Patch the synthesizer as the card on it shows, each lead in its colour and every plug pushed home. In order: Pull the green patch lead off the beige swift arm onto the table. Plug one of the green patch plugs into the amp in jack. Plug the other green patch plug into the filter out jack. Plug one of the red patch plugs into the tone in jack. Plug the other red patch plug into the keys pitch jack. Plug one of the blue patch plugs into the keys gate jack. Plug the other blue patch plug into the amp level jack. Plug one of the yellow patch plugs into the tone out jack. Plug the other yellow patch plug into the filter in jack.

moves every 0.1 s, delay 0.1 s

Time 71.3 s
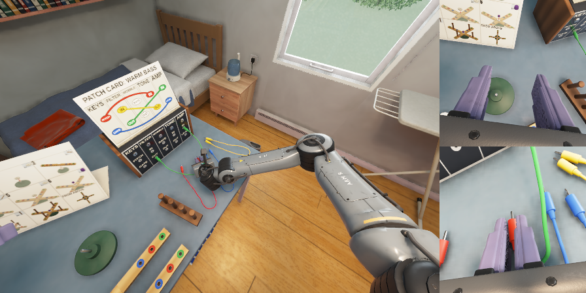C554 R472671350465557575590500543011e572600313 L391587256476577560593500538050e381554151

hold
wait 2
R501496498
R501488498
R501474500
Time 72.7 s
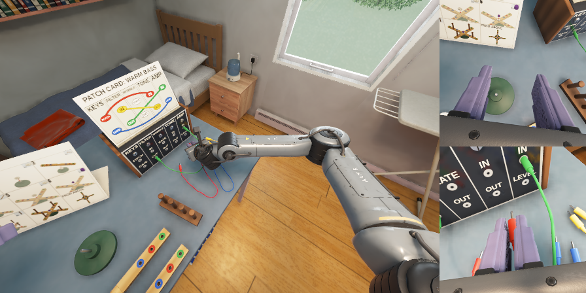C554 R464646356450557565579500561011e577593314 L391587256476577560593500538050e381553151

R473501520500485501500
R475504519501489500500
R479506517501493500500
R484506513
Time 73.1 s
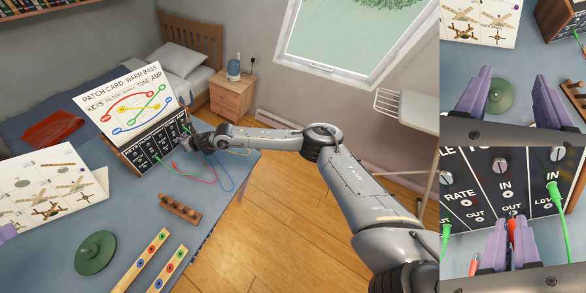C554 R453647364438557554566500575011e572591315 L391587256476577560593500538050e381553151

R489503509500499500500
R495501504
hold
R500500500
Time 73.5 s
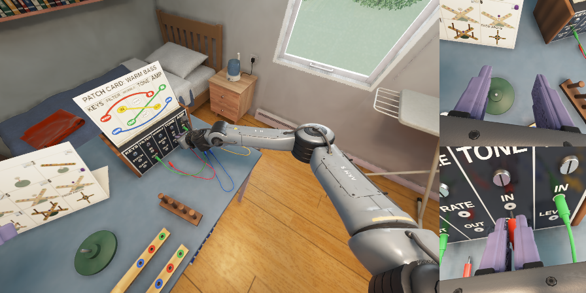C554 R449648367437557553565500576011e567592315 L391587256476577560593500538050e381553151

hold
hold
R498501501
R495501503500500501500
R494500504
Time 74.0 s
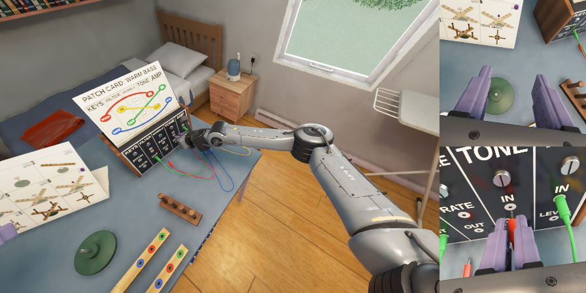C554 R448648368437557553565500576011e566592315 L391587256476577560593500538050e381553151

R495499504
R495498504
R494498505
R492498507
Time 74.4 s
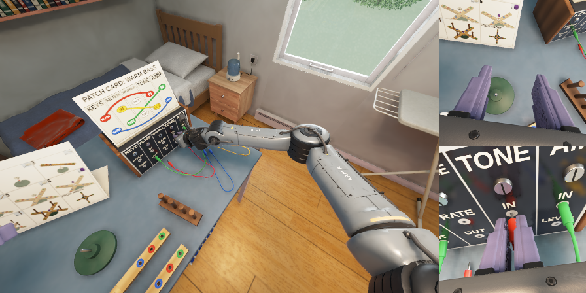C554 R447648369437557553565500576011e563592315 L391587256476577559593500538050e381553151

R490497508
R490496509
R488496511
R487497511
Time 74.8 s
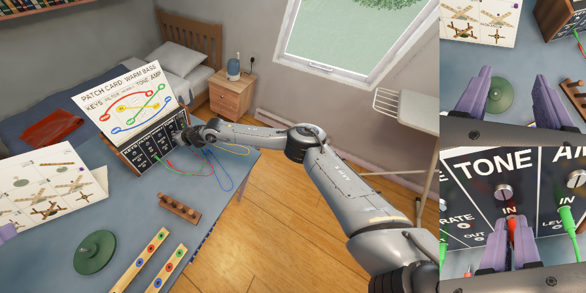C554 R445648371438558552564500577011e560591315 L391587256476577559593499538050e380553151

R489498510
R492498507
R495499504
R498499502
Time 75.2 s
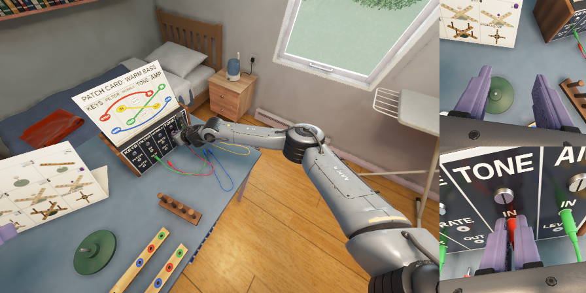C554 R444648371438558553565500576011e559591315 L391587256476577559593499538050e380553151

R500499500
hold
R499500499
hold
